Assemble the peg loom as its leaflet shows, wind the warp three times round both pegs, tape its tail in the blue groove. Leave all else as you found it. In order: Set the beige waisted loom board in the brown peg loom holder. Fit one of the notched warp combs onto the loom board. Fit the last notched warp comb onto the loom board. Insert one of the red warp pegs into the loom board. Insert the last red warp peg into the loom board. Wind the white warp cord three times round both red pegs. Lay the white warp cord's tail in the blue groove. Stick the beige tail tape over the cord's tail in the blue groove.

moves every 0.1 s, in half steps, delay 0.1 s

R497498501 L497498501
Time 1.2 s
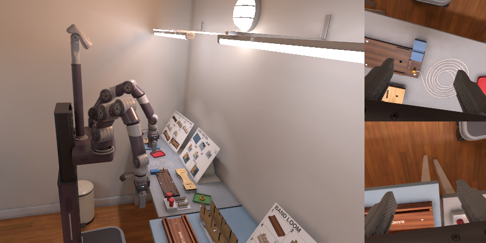C519 R461711527499600500463499593094e437592550 L462704666501600500463500593094e419592670

B504499499
B515498496
B530496492
B543494488
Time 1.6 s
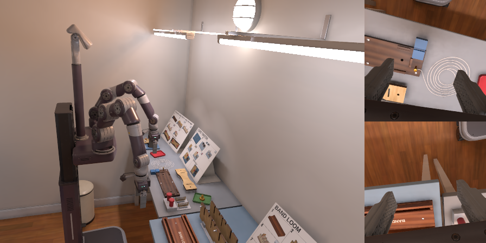C519 R464711527500600501464499593094e442592550 L466703666501600500464500593094e426592671

B552492486
B556492485
B555492486
B550493487
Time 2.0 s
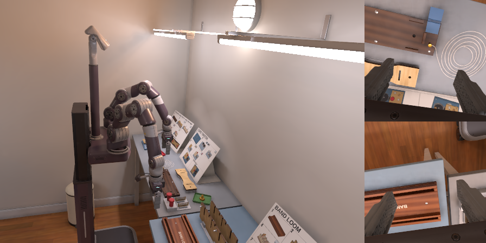C519 R485711528499600500468499595094e461592552 L493705667500600500468500595094e450592674

B540494489
R492496502 B527496492
B512498496
hold
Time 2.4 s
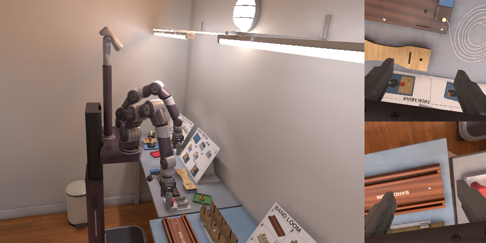C519 R495711528499600501471499596094e471592553 L506705667500600500470500596094e463591674

hold
hold
hold
hold
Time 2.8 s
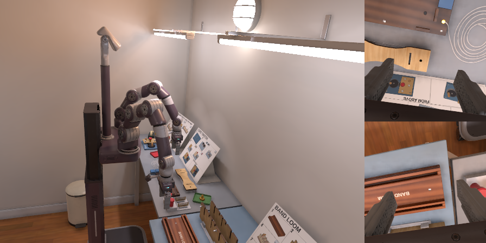C519 R493711528500600501471499596094e471592553 L504704667501600500471500596094e463592674

hold
hold
hold
hold
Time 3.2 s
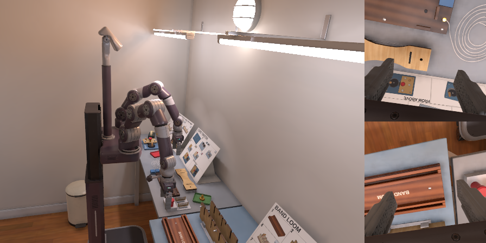C519 R494711528499600501471499596094e471592553 L505704667500600500470500596094e463592674

hold
R511500527500500500460 L510506490500482500482
R522504553500500500460 L521514476500462500500
R532506580500500500460 L532524464500446500500
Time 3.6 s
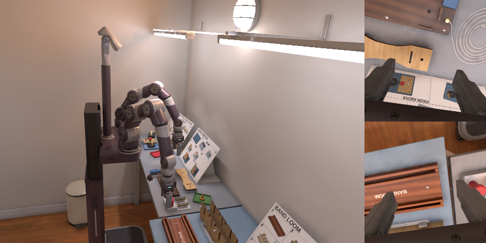C519 R496712533499600500471499596062e474592555 L507706664500600500458500591076e465594673

R539508595500500500472 L539528457500436500500
R540508600 L540528452500432500500
R541508603501498498500 L540528452499430497500
R541508603 L539528454499430497500
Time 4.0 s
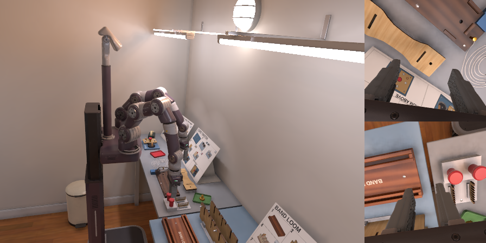C519 R505714553499600500470500595034e481592567 L516712655500600501421499561076e471603667

R540508605 L534528458499430497500
R540510605 L529528464499432497500
R540514600502500497500 L522532471498432499500
R535532587 L520546475498432499500
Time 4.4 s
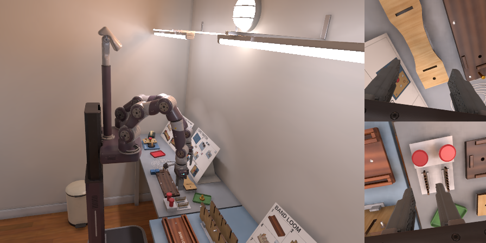C519 R513716574499600499470500595034e488594581 L523719647500600500401499514076e475613662

R526550569 L516560480499434497500
R515558542 L509558487501444498500
R506554519 L503544495501456498500
R499532504 L500522500499476497500
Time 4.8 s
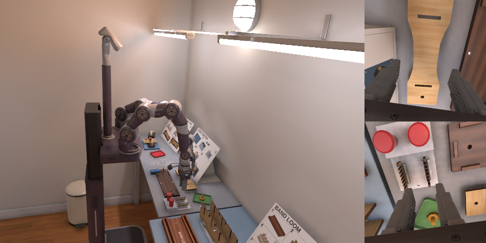C519 R518728584500600500470500595034e496604586 L526730644499600501404500473076e478624659

R496510502 L497506501
L496498502498500499500
hold
hold
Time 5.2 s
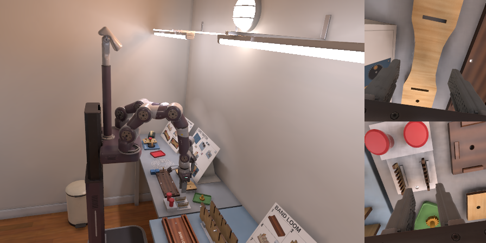C519 R517729584500600500470500595034e497605586 L526731644500600500405500470076e478625660

hold
hold
hold
R496496502 L494496501
hold
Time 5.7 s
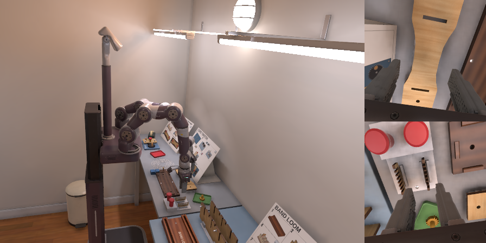C519 R517729584500600500470500595034e497605586 L526731644500600500405500470076e478625660

hold
hold
L496520502
L496542502
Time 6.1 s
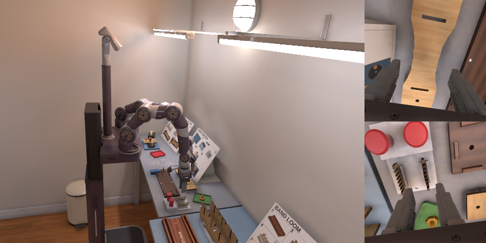C519 R517729584500600500470500595034e497605586 L526731643500600500405500470076e479626659

L496548502
L497542501500500500500
L496538502
L497534501
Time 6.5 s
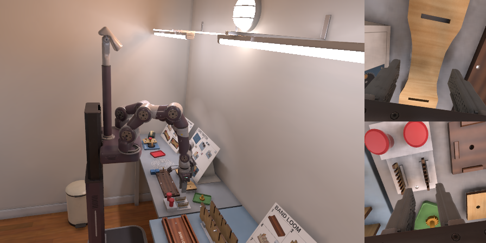C519 R517729584500600500470500595034e497605586 L525741644500600500405500470076e480634659

L497520501
hold
hold
hold
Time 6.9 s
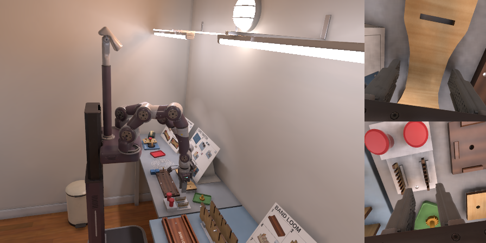C519 R517729584500600500470500595034e497605586 L525745643500600500405500470076e480637659

L496498502500500500460
L496498502500500500460
L499498502500500500460
L499498502500500500460
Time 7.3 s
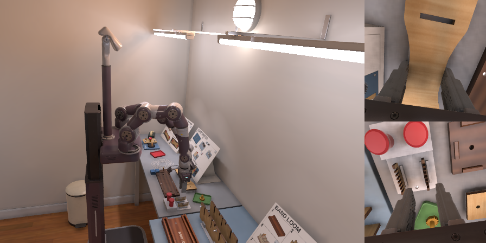C519 R517729584500600500470500595034e497605586 L525745644500600500405500470051e480637659

L497498501500500500490
L497498501500500500490
L497498501500500500490
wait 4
L494478501
L487458498
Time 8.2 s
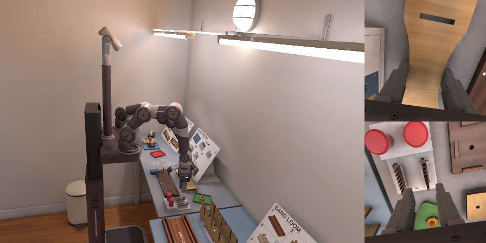C519 R517729584500600500470500595034e497605586 L525744644500600500405500470051e480635659

L465456488
L441470479
L424486473
L418496468
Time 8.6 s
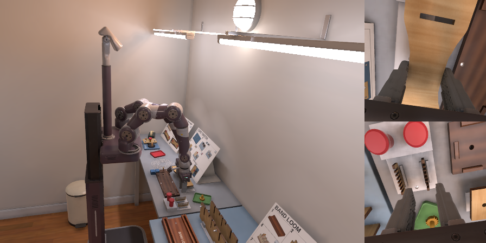C519 R517729584500600500470500595034e497605586 L514738639500600500405500470051e476625655

L413502467
L415502469
L424500473
L438500477
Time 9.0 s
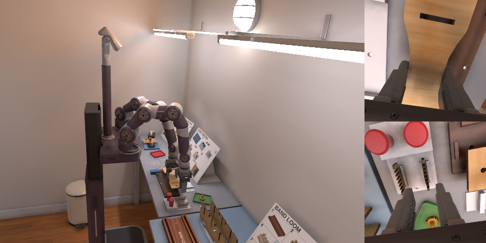C519 R517729584500600500470500595034e497605586 L497739633500600500405500470051e469619648

L463500487
hold
hold
R499498502
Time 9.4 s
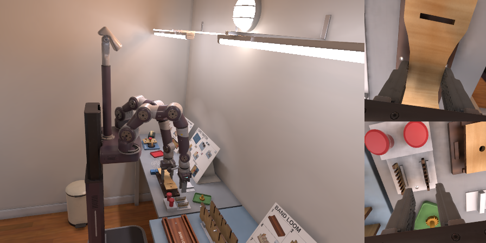C519 R517729584500600500470500595034e497605586 L493739631500600500405500470051e467619647

L499500502
L499510502
L500522500
L500524500
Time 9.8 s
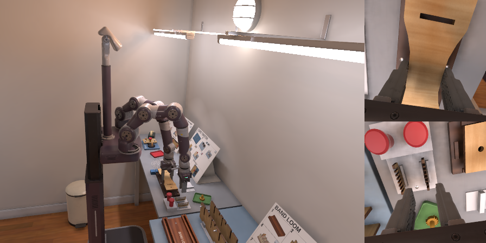C519 R517729584500600500470500595034e497605586 L493741631499600500405500470051e468621646

L499520502
L499518502
L499516502
L497510501
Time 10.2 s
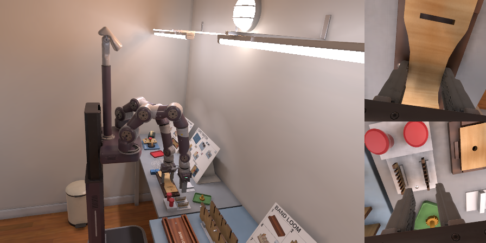C519 R517729584500600500470500595034e497605586 L493745631500600500405500470052e469624646

hold
hold
hold
L499498502501500498517
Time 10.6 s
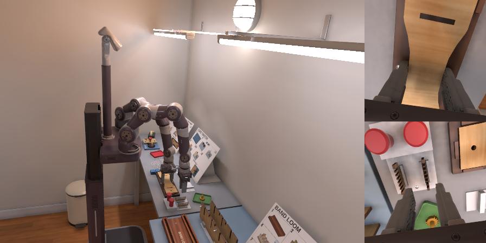C519 R517729584500600500470500595034e497605586 L493746631499600500405499470051e469626646

hold
hold
hold
L497494501
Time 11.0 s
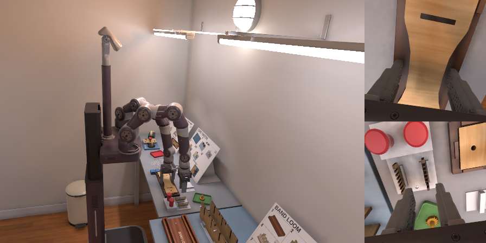C519 R517729584500600500470500595034e497605586 L493746631500600501405500470068e469626646

L497476501
L498452503
L494432513
L492426526500502500500
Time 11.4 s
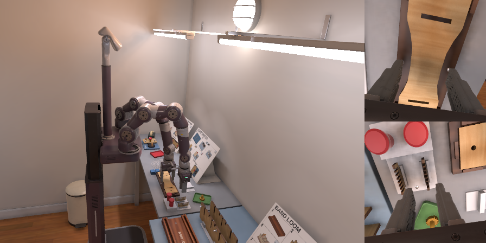C519 R517729584500600500470500595034e497605586 L493738632500600500405500470068e467617647

L488440545500510500500
R497500501 L482462565500520500500
R494514501 L477480586500524500500
R492532502 L474492598500526500500
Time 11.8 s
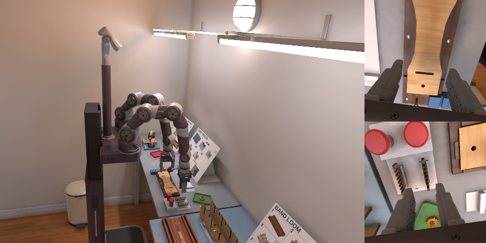C519 R517730584500600500470500595034e497606586 L490729644501600500402501481068e465607656

R491544503 L473498603502526501500
R489550502 L472498605502526501500
R492546502 L472498605502524501500
R494538501 L472498605500524500500
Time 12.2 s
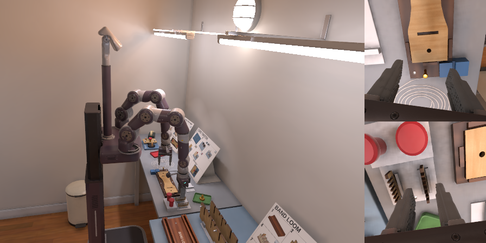C519 R516741584500600500470500595034e501615586 L485728666500600500400500500068e467604670

R496532502 L472498605500526500500
R497526501 L472498605502526501500
R497516501 L471500603502526501500
R497504501500500500466 L473498600500524500500
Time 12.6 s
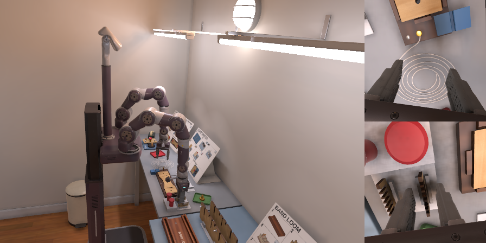C519 R515747584500600500470500595034e503620586 L479728688500600500402500519068e467602687

L480498586500520500500
L487496566500516500500
L493496539500510500500
hold
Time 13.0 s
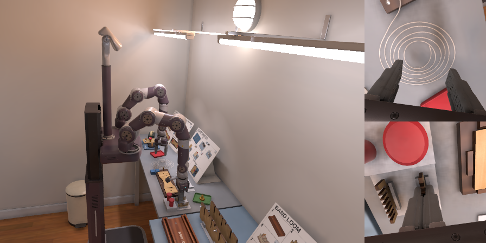C519 R515747584500600500470500595005e503620585 L476728702500600500405501530068e467602699

hold
hold
hold
hold
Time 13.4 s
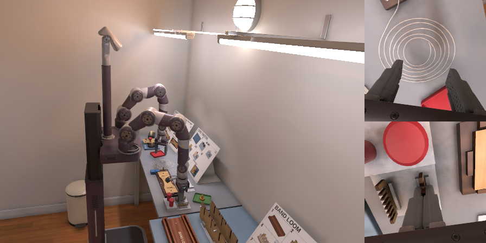C519 R515747584500600500470500595005e503620586 L476728702500600500405500530068e467602699

R499476502
R498452503
R494436508
R490434518
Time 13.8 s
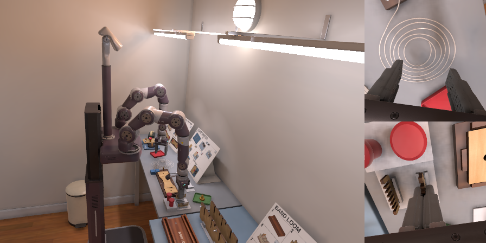C519 R515739585500600500470500595005e500613586 L476728702500600500405500530068e467602699

R478450543
R467472570
R459490588
R456500596e473500578 Le503500502
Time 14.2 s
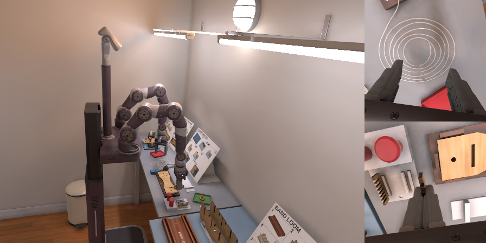C519 R509732598500600500470500595005e497605597 L476728702500600500405500530068e467602700

R454504599
R454502599
R454500599e442508574
R456502600e431510569 Le503502502
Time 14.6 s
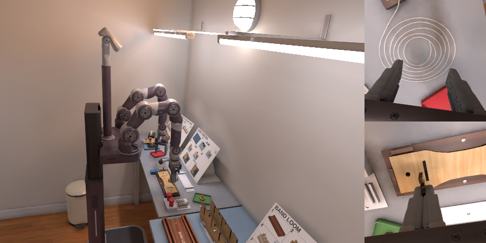C519 R500733618500600500470500595005e489606614 L476728702500600500405500530068e467602700

R454502599
R453502601
R454504599
R456504593
